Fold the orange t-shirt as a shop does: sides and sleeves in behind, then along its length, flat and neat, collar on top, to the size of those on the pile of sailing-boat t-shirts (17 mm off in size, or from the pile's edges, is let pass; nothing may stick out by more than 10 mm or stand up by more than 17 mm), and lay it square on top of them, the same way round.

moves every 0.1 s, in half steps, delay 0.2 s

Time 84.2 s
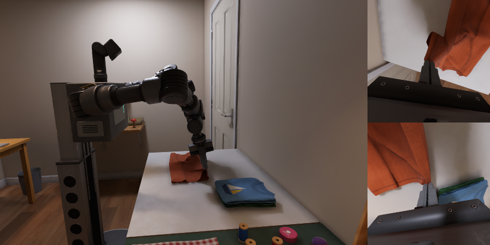C511 R523601481518598502598482508002e490503432 L523578563520598502402521492002e478483607

R518516500500500516500 L542536503499500510500
R518516500498500516500 L540536501499500510500
R516516500498500516500 L538536501499500510500
R514516502498500514500 L534536502499500508500e519546464
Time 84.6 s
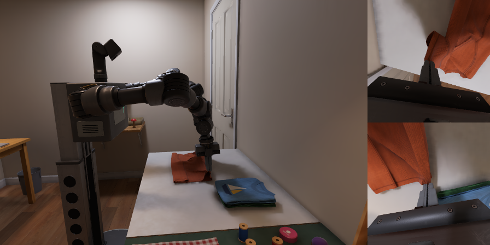C511 R527604482506600501599494508002e491506438 L532585564513599501401513491002e482491600

R514516502498500512500 L532538504501500506500e516550466
R514516502498500512500 L532540502499500506500
R512514502498500512500 L528540502499500506500
R510514499499500510500 L526540501499500504500e511552463
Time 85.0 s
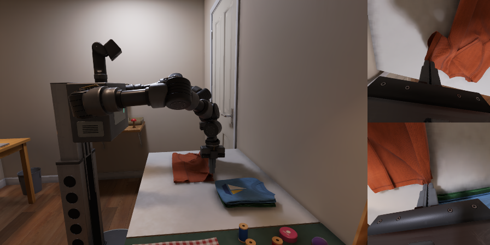C511 R530607482496600500600504508002e492510445 L539593564506600501401506491002e486501593

R508514501499500508500 L522536501499500504500e508554465
R506512501499500506500 L516534500e506550465
R506510501499500506500 L514528502502500502500e504540466
R506506501499500506500 L512526502502500502500e503538464
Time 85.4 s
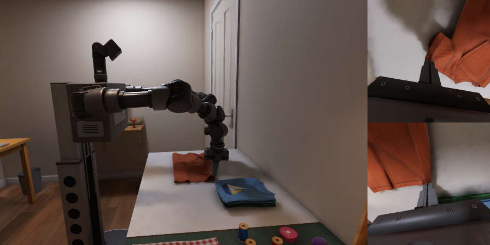C511 R532611482489599499599511508002e493514452 L544601564502600500400502491002e487511585

R500510500 L508522501
R504502501500500502500 L508510499
L502508500500500500500
hold
